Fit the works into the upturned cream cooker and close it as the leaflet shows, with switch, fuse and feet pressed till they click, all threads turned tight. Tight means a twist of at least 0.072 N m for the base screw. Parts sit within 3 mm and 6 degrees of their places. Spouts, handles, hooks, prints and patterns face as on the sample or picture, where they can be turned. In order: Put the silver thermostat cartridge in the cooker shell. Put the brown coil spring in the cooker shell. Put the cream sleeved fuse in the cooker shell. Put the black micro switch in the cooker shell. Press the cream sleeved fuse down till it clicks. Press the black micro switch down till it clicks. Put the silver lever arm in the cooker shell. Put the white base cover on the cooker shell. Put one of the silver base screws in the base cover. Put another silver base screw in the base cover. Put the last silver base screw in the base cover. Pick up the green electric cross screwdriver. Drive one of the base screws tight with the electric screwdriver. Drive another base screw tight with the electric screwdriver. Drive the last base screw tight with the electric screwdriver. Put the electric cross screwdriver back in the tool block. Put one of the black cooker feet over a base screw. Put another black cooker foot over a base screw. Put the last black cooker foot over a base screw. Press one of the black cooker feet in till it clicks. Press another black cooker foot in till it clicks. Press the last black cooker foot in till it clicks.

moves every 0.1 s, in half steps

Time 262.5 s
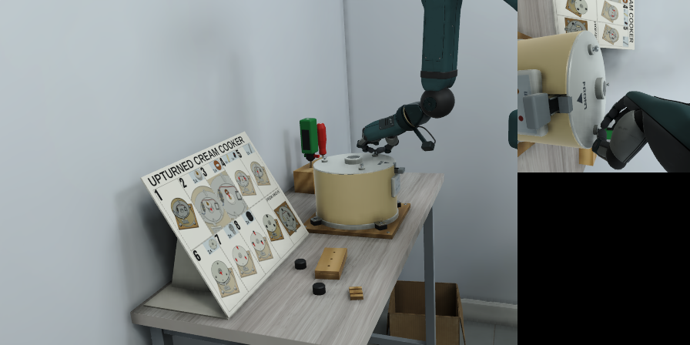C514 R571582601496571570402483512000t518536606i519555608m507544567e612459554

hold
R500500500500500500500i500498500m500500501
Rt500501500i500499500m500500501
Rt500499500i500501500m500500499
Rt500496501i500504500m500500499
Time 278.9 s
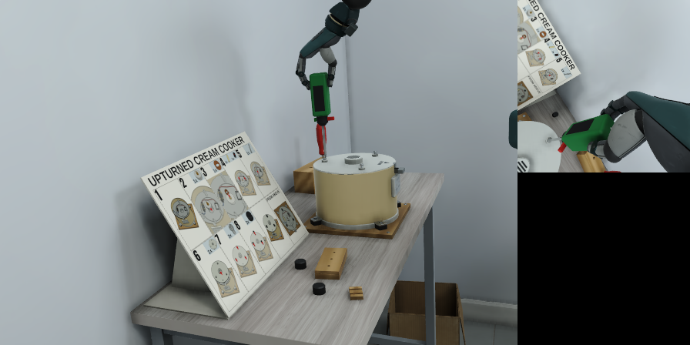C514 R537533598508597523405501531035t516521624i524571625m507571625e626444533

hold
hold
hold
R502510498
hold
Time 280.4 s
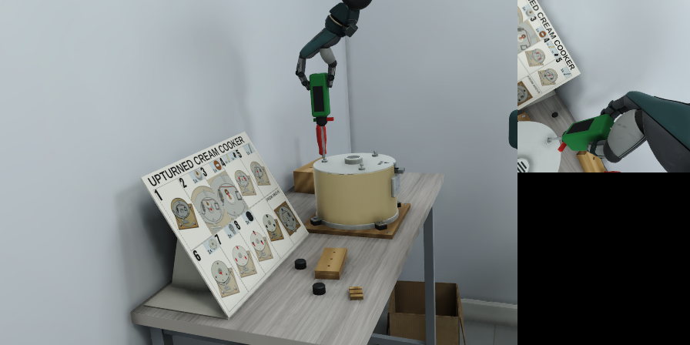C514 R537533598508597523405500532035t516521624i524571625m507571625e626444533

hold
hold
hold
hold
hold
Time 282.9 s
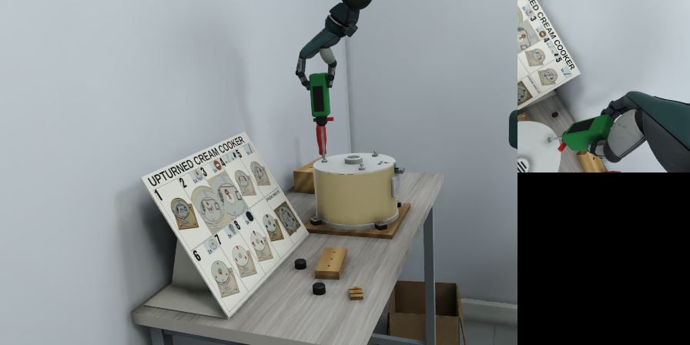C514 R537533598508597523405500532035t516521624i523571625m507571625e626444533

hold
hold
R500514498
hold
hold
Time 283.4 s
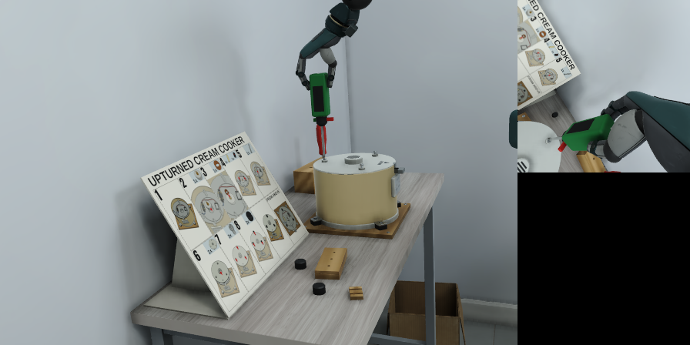C514 R537533598508597523405500532035t516521624i523571625m507571625e626444533

hold
hold
hold
hold
hold
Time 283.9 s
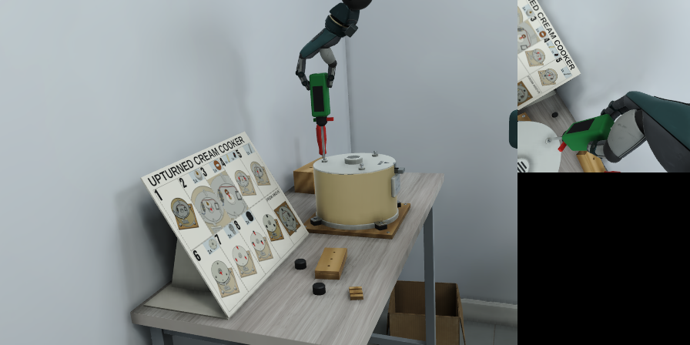C514 R537533598508597523405500532035t516521624i523571625m507571625e626444533

hold
R500506500
R502500500
R500494500
R500488500
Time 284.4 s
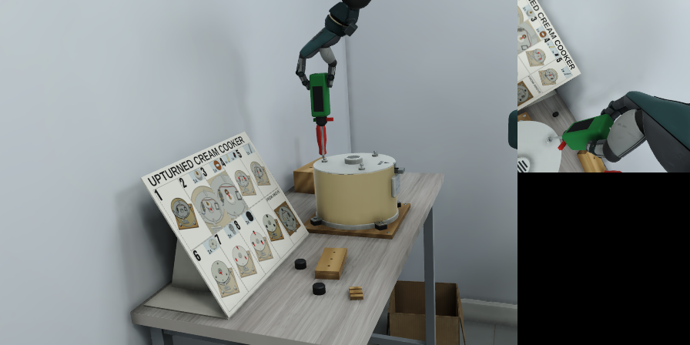C514 R537532598509597523405501532035t518521624i523571626m507570625e626444533

R500482500
R502482500t502543482
R500488500
hold
hold
hold
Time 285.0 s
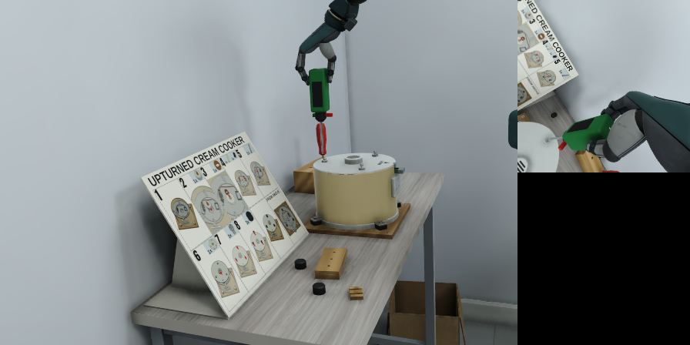C514 R537530598508597523405501532035t519521624i523571626m507570625e627443532

R500504498500498498500
R500510498t501543482
R500512498
R500510498
R500508498
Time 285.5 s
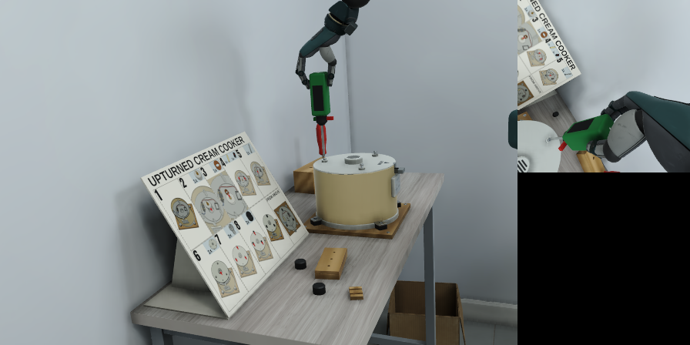C514 R537532598509597523405501531035t517521624i523571625m507571625e626444533

R500508500
hold
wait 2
R500502498
R500504498t501543482m499479490
hold
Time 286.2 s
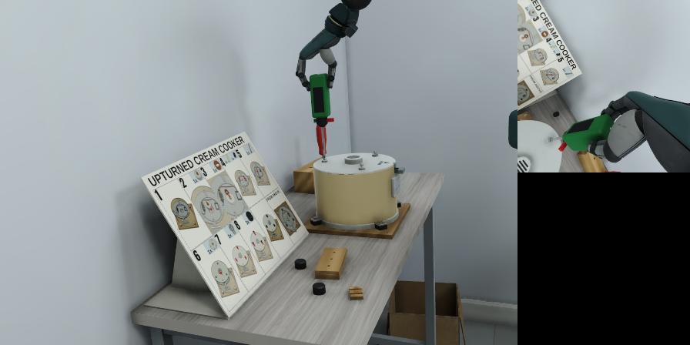C514 R537533597509597523405501531035t516521624i523571625m507571625e626444533

R500506500
hold
R502506500
hold
Rt507543483i498478493m499477491
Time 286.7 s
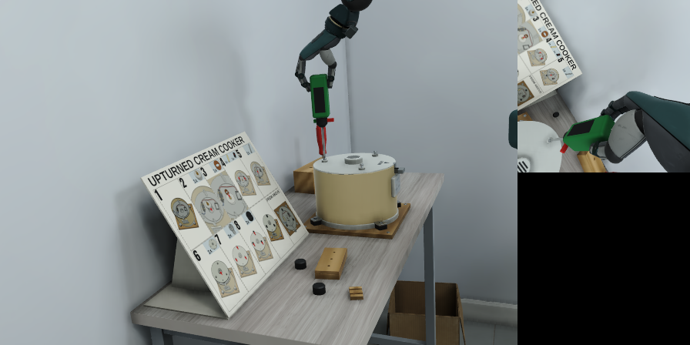C514 R537534597508597523405501531035t511521624i523570625m507572625e626444533

R504506503498500498500
R504506503
Rt509543482
hold
Rt512544482i497481494
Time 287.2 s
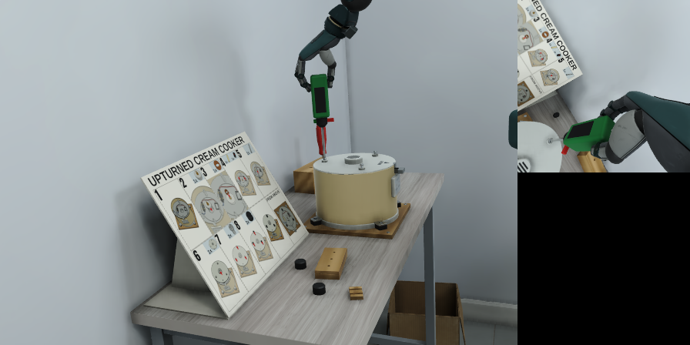C514 R537534597508597523405501530035t508520624i524569625m508572625e625444533

hold
Rt515544482m497477490
hold
Rt517545481
hold
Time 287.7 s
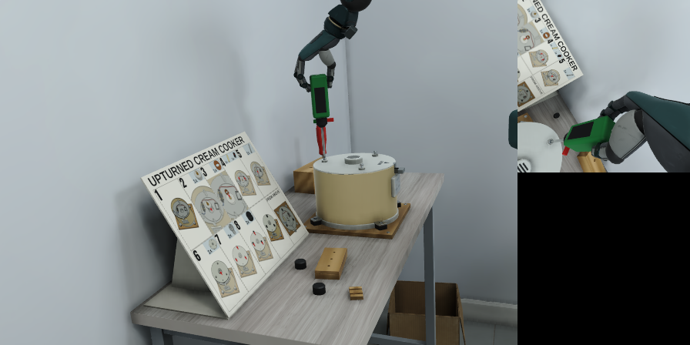C514 R536534596508597523405501530035t507520624i524568625m508572624e625444533

R509500508t518545481
R509494508500500498500
R507494505501498496500
R504494503503496496500t517545481i497480494
R502492502502496498500
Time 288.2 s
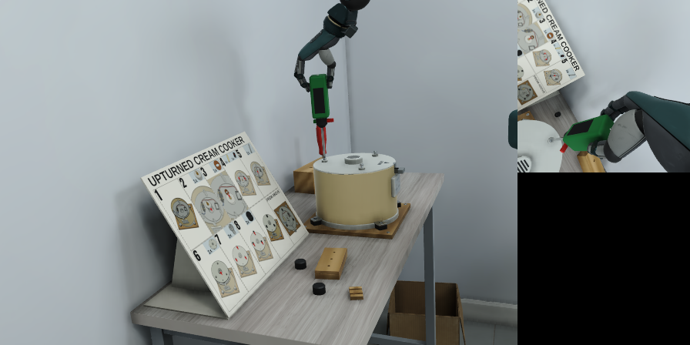C514 R536534596510596525404503527036t516520624i524570625m507571624e625444532

R500490500502496498500
R500482500
R502470502
R503458505t502544481i498477492m498479492
R506448503
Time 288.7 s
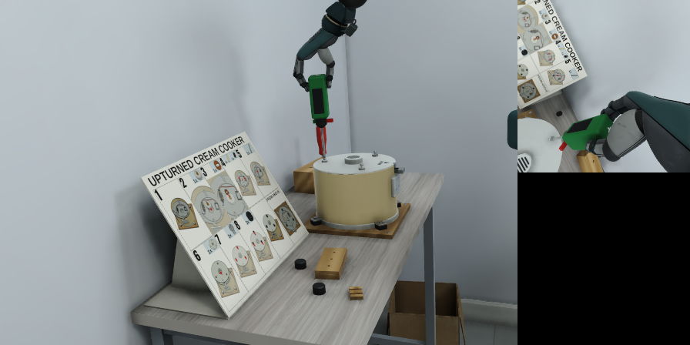C514 R536533596511596525403505524036t519521625i524571626m507571625e626444532

R511444494
R527480476
R531494465498500500500
R540494448
R556492431498498502500
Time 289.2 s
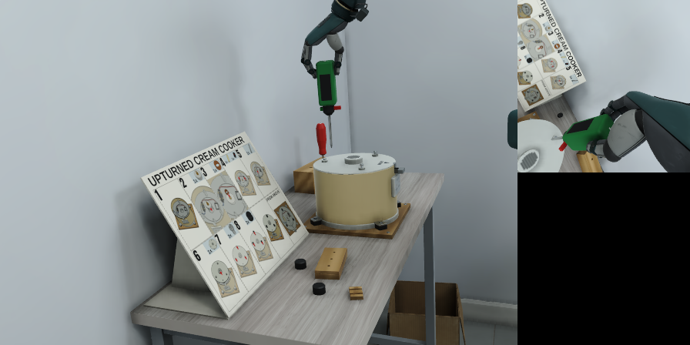C514 R542525588509596525403503524035t517521625i524571626m506571625e635440525

R561496424498498502500
R554508431498498500500
R543516443496498499500
R532518457498498500500
R520514471498498500500
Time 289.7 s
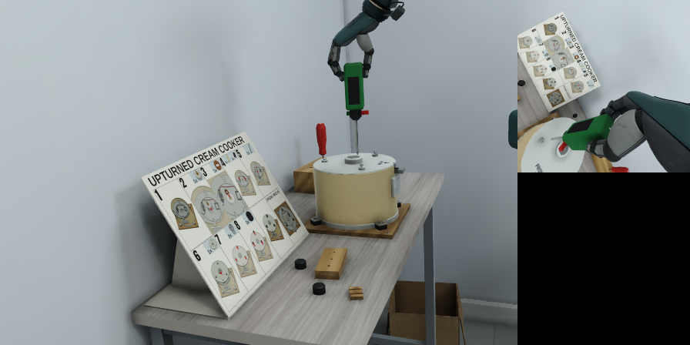C514 R555527572507597524402501522035t517521625i524571626m506571625e649437515

R509508485
hold
hold
hold
R500508498t504544481
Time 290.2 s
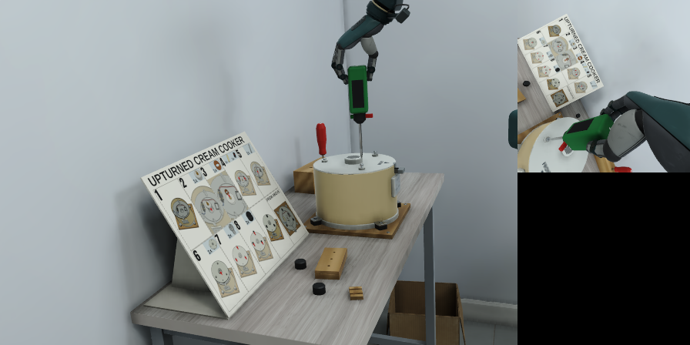C514 R557528570507597523402502522035t517521625i524571626m506571625e650437514

R500516498498502500500
R500516500
R500512500
R500510498
R500510498
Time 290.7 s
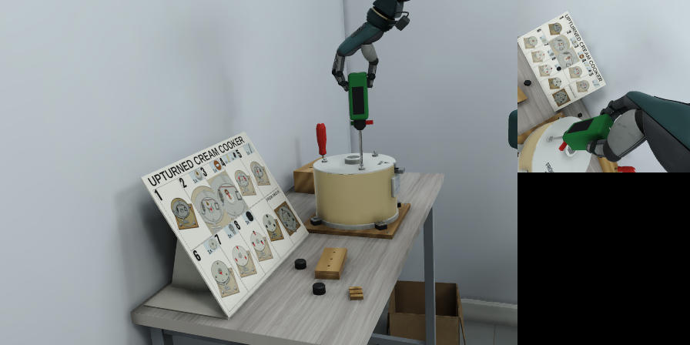C514 R557532570507597523403502522035t517521625i524571626m506571625e648437515

hold
hold
R500508500
hold
Rt506544481
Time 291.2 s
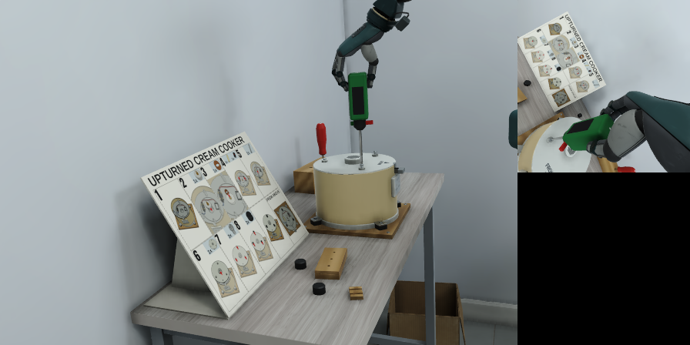C514 R556532570507597523403502522035t517520625i524571625m506571625e648437516

hold
hold
hold
hold
hold
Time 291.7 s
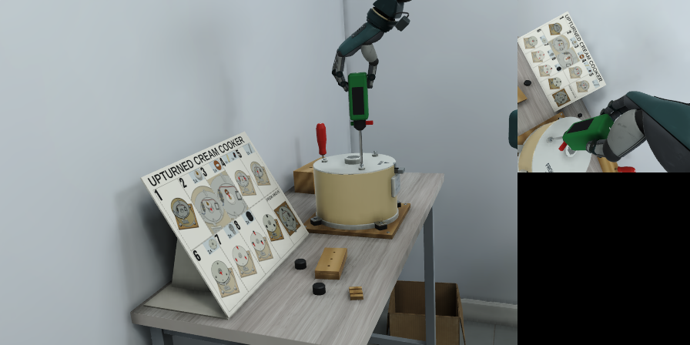C514 R556532570507597523403502522035t518520625i524571625m506570625e648437516

hold
hold
hold
R502508500
hold
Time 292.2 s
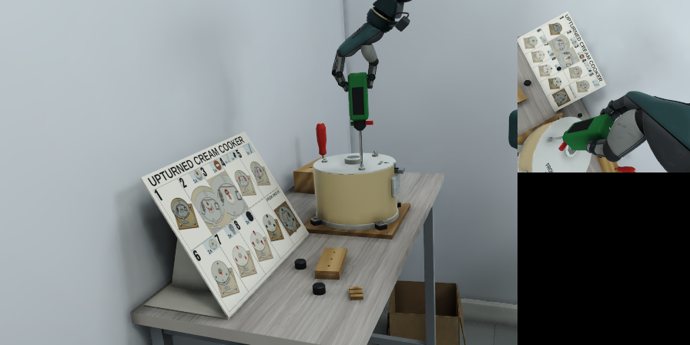C514 R556532570507597523403502522035t518520625i524571625m506570625e648437516

hold
R500508500
hold
hold
hold
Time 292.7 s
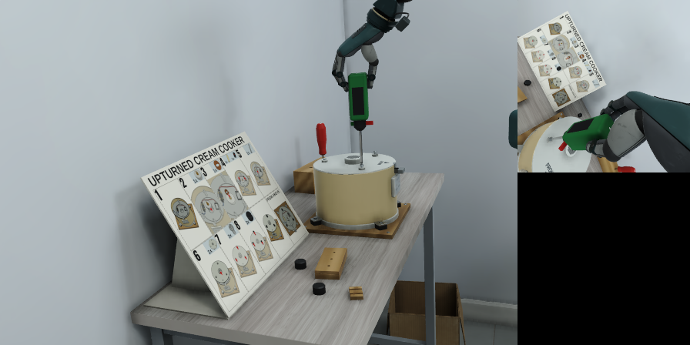C514 R557533570507597523403502522035t518520625i524571625m506570625e648437516

hold
hold
hold
hold
hold
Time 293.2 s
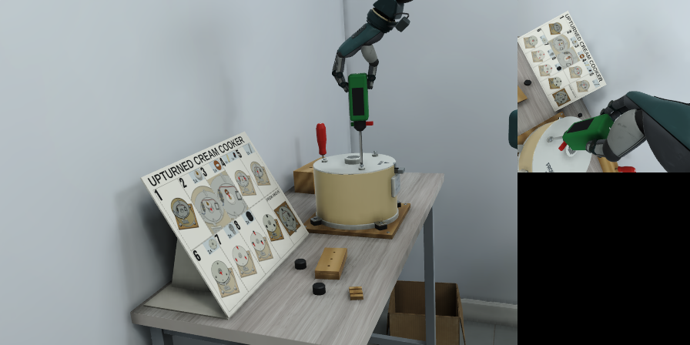C514 R557533570507597523403502522035t518520625i524571625m506570625e648437516

R500508500
hold
hold
hold
hold
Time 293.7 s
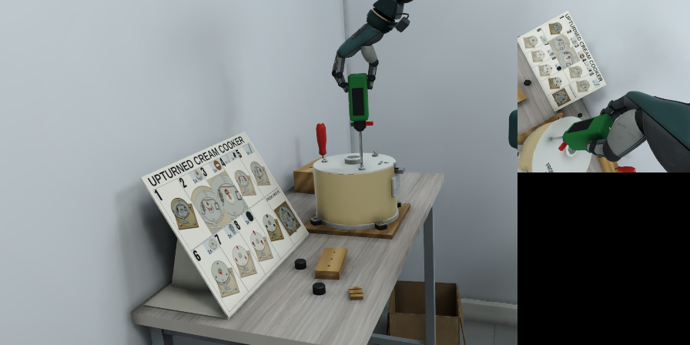C514 R556533570507597523403502522035t518520625i524571625m506570625e648437516

hold
hold
hold
hold
hold
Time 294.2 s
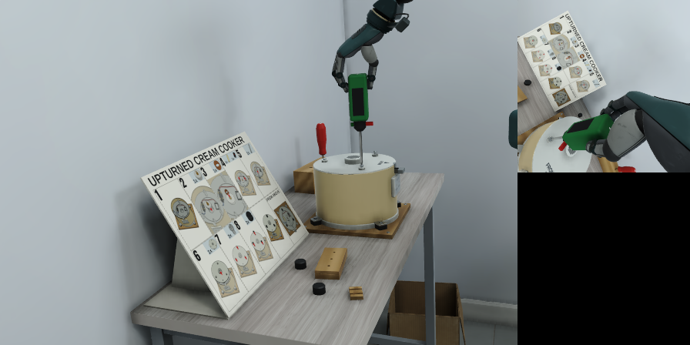C514 R556533570507597523403502522035t518520625i524571625m506570625e648437516

hold
R502508500
hold
hold
hold
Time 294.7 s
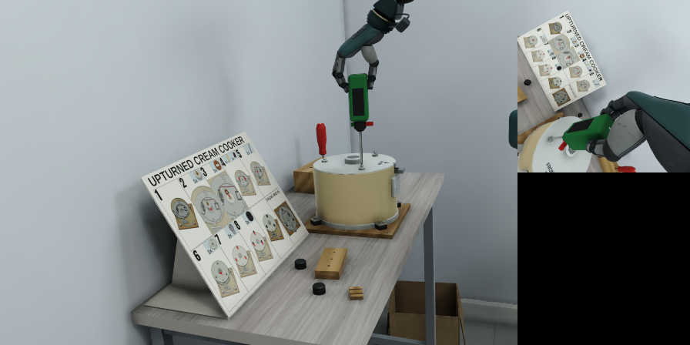C514 R557533570507597523403502522035t518520625i524571625m506570625e648437516

hold
R500508500
hold
hold
hold
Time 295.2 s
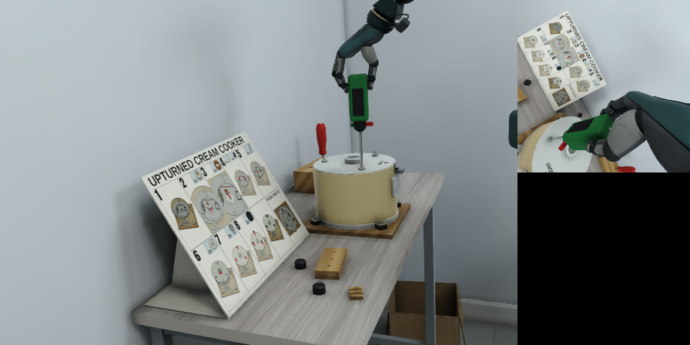C514 R557533570507597523403502522035t518520625i524571625m506570625e648437516

hold
hold
hold
hold
hold
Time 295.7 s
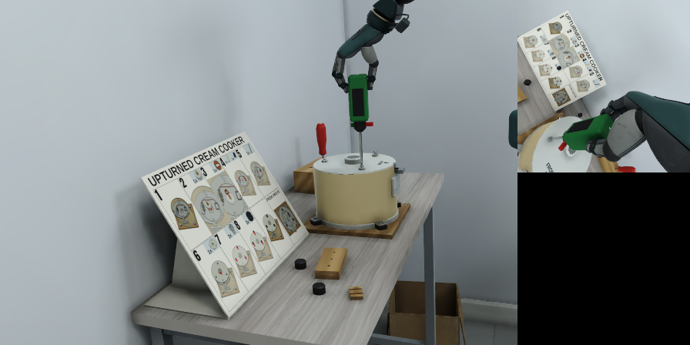C514 R557533570507597523403502522035t518520625i524571625m506570625e648437516

R500508500
hold
hold
hold
hold
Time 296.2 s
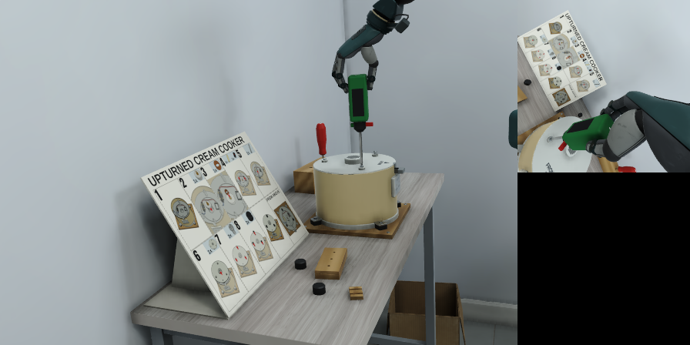C514 R556533570507597523403502522035t518520625i524571625m506570625e648437516

hold
hold
hold
hold
hold
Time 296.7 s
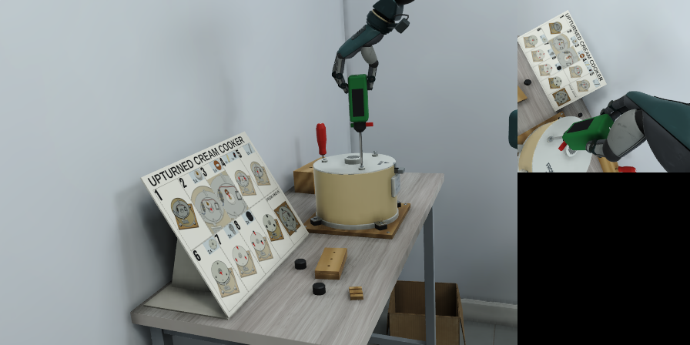C514 R556533570507597523403502522035t518520625i524571625m506570625e647437516

hold
hold
hold
R502506500500502500500
Rt508545481i496478493
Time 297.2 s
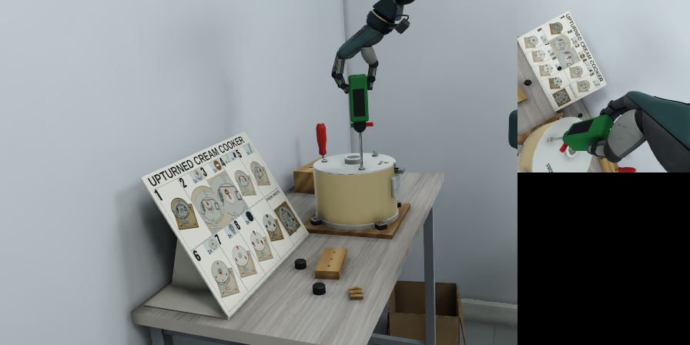C514 R556534570507597523402501522035t514520624i525570625m507571625e648437516

R504506503
Rt512545481
hold
hold
Rt515545480m499478491
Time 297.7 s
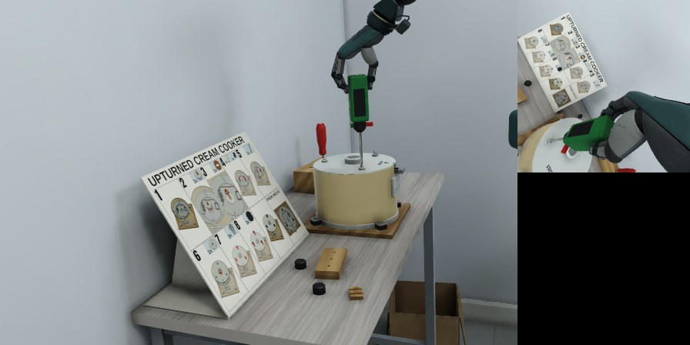C514 R556534569506597523402501521035t511520624i523569625m507572625e648437516

hold
hold
R505500507
R505494507500502498500t517546480
R503494505500498498500
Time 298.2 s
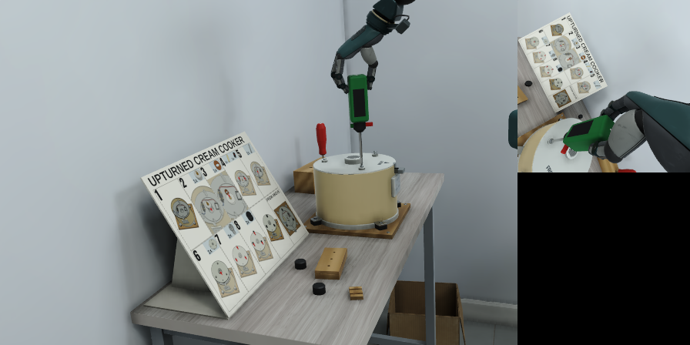C514 R556534569506597523402501521035t513520624i524569625m508572625e648437516

R502494500503496496500
R500496498505494497500
R498496498504492499500
R499494496504492499500t506545480i497477492
R497492495502494498500
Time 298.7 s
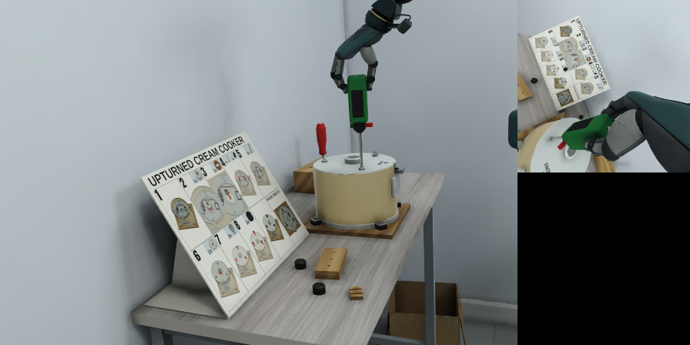C514 R555533568508596527401504514035t522520625i523571626m507569625e648437516

R498482498
R500470500
R502458500t498544481i499477492
R504448503501502504500
R512456512500506502500
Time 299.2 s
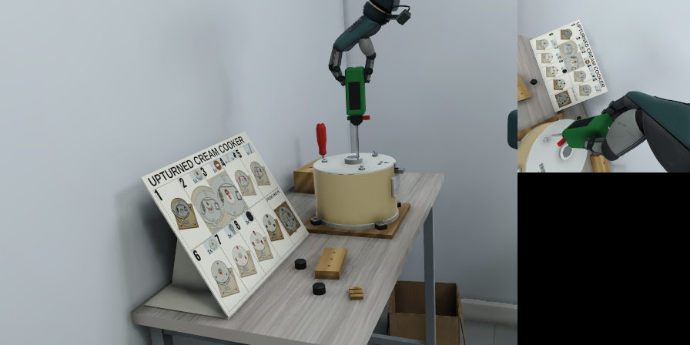C514 R555527567507596528401504512035t523521624i523572625m507569625e651437514

R517486532498512500500
R522494555498518502500
R534492571497524504500
R545492586497530504500
R547496596495532503500
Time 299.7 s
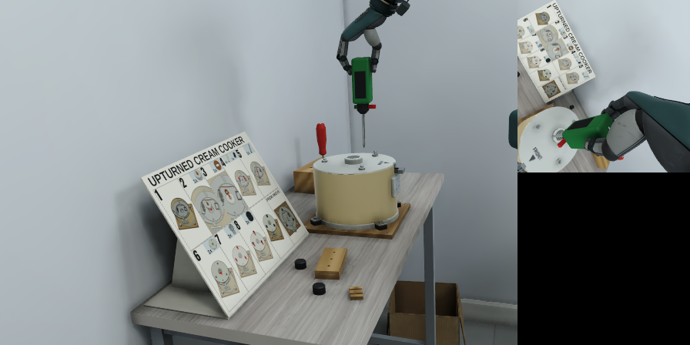C514 R562524582510596524405502530035t522521624i523572625m507570625e650437515

R542508593498530502500
R538516578498524502500
R530518556500518502500
R522514537500512502500
R513508519
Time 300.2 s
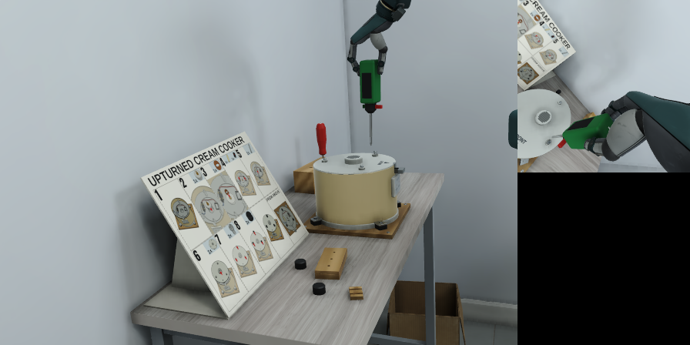C514 R571528600513597519413502549035t522521624i523572625m507570625e646438520

hold
Rt500543481
hold
hold
R502498502500498498500
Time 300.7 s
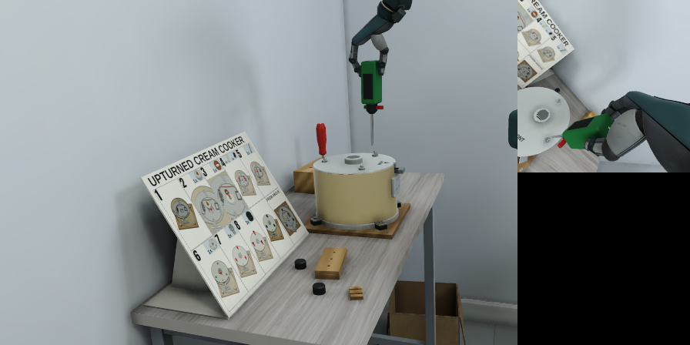C514 R571528601513597520413501550035t522521624i523572625m507569625e645438521

R502498502501498496500
R502498502499498496500
R502498500499498496500
hold
R500498500t501544481
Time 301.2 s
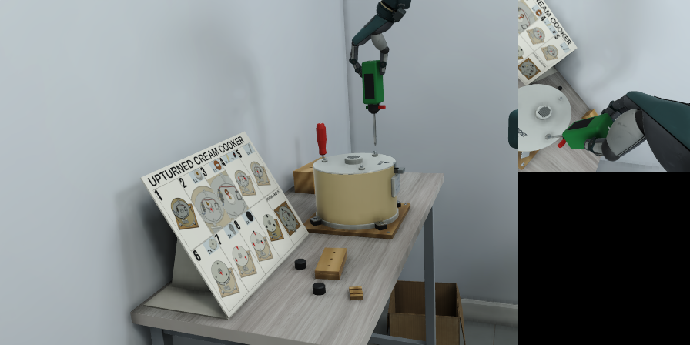C514 R572528601515597519412504548035t522521624i523572625m507569625e645438521

hold
hold
R498508498
R496516497
R496518497500500500500
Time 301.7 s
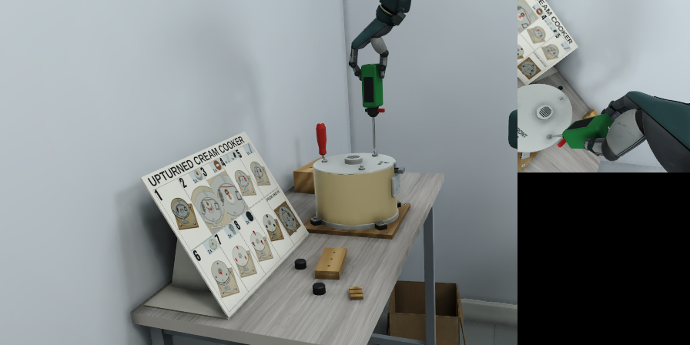C514 R571531601515597519412504548035t523521624i523572625m507569625e644438522

R498514498
R500512498
R500512498
R500514500
hold
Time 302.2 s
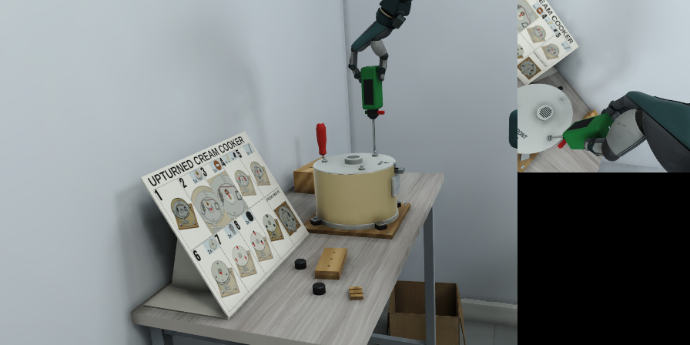C514 R571532601515597520412504548035t523521624i523571625m507569625e643438523

hold
hold
hold
Rt503544481
hold
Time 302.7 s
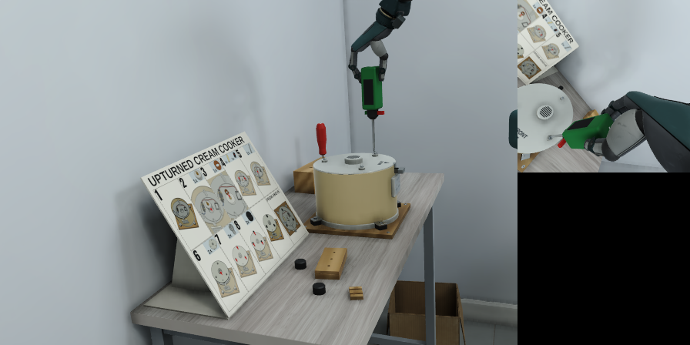C514 R571532601515597519412504548035t523521624i523571625m507569625e643438523

R500506498
R502500498
R500492500
R500486500
R500486500i498476492m499482492
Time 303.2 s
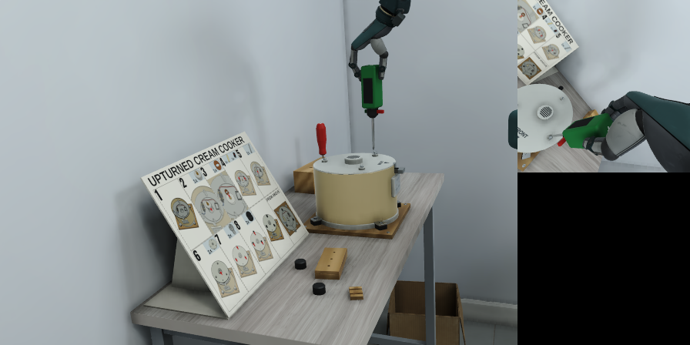C514 R571530601515597519412504548035t525521624i523572625m507569625e644438522

hold
R500496500
hold
hold
R500500500
R500504500500498498500
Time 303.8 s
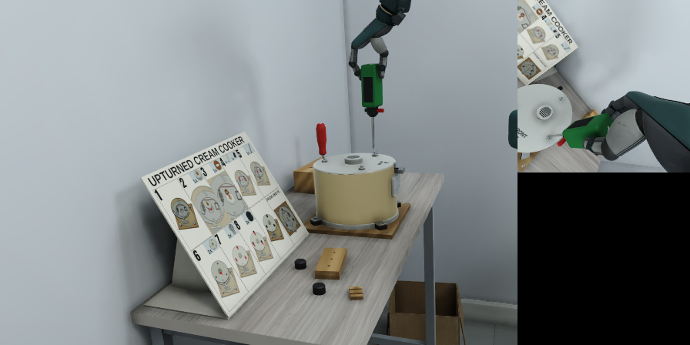C514 R571530601515597519412504548035t525521624i523572625m507569625e644438522

R500508500
R500510500
R500510500
R500508500
R500510498
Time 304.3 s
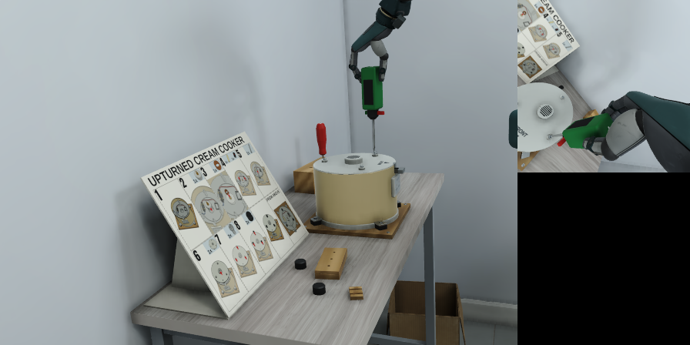C514 R571532601516597520412505547034t525521624i523571625m507569625e643438523

hold
hold
hold
Rt499544482
hold
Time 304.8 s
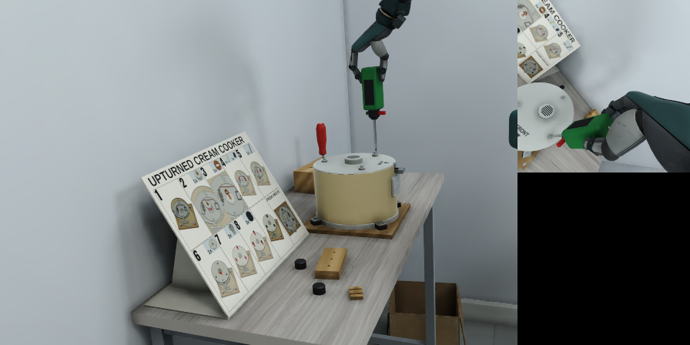C514 R571532601516597519412505547035t524521624i523571625m507569625e643438523

hold
hold
hold
hold
hold
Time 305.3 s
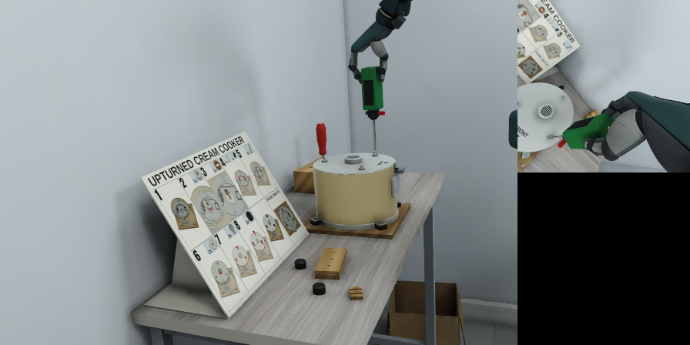C514 R571532601516597520412505547035t524521624i523571625m507569625e643438523

hold
hold
hold
R500508500
hold
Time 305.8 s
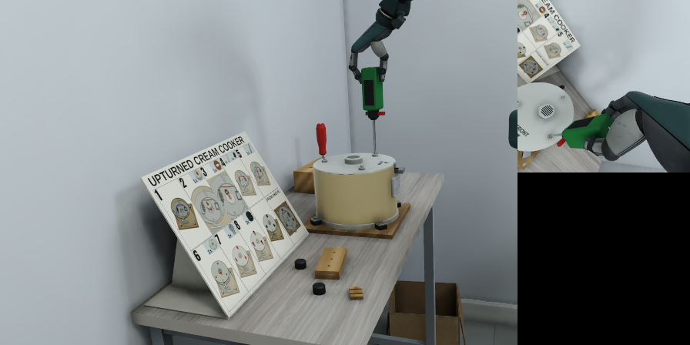C514 R571532601516597519412505547035t524521624i523571625m507569625e643438523

R500508500
hold
hold
hold
hold
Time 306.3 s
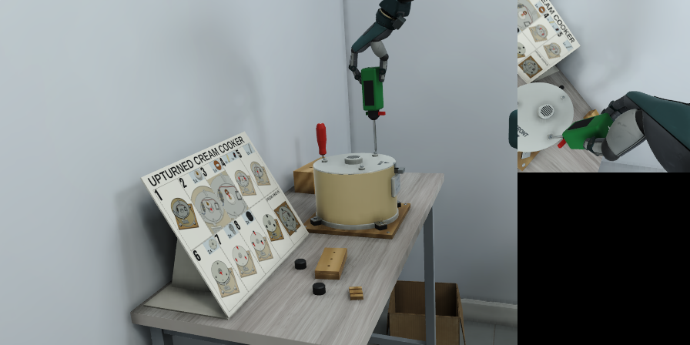C514 R571532601516597520412505547035t524521624i523571625m507569625e643438523

hold
R500508500
hold
hold
R500508500
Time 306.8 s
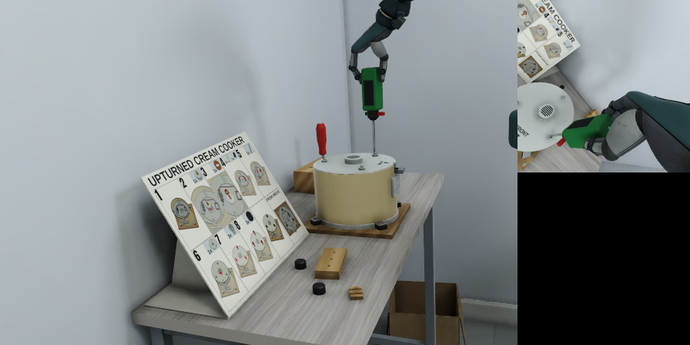C514 R571533601516597519412505547035t524521624i523571625m507569625e643438523

hold
hold
hold
hold
hold
